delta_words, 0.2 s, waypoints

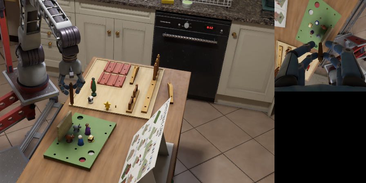R -230 974 1361, 1 100 1, -97 1 -24, 26, tips 18 -21 147, 18 21 146, -18 13 145, -18 -13 145. Base. Camera 1253, 3 58 81, 100 -5 0

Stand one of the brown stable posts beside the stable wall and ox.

R left 45 down 20 near 54 tipnear 1 cw 15 open 1t500500499i500500500m500489496r500512495 B500500500
